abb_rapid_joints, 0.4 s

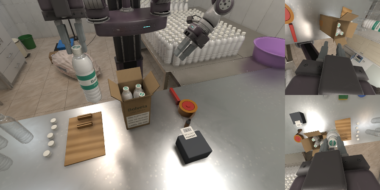R joints 10 18 15 83 3 48 -12, 541 -265 507, 26 -1 -96, 0 -100 1, 30. L joints 10 33 16 96 50 55 -48, 469 121 384, 0 -63 -77, -1 -77 63, 30. Torso joints 977. Base. Camera 952 -189 690, -68 19 -71, 28 96 -1
T_ROB_R: MoveAbsJ [10.0,18.5,15.3,82.6,3.0,48.5,-11.7], vmax, fine, tool0;
T_ROB_R: g_MoveTo 29.5;
T_ROB_L: MoveAbsJ [10.4,33.3,15.5,96.5,49.6,55.1,-47.7], vmax, fine, tool0;
T_ROB_L: g_MoveTo 30.0;
Set_torso [976.5];
Set_base [0.0,0.0,0.0];

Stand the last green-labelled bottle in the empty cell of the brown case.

T_ROB_R: MoveAbsJ [-2.9,10.7,17.2,90.4,-1.2,46.3,3.6], vmax, fine, tool0;
T_ROB_R: g_MoveTo 0.1;
T_ROB_L: MoveAbsJ [10.4,33.3,15.5,96.5,49.6,55.0,-47.8], vmax, fine, tool0;
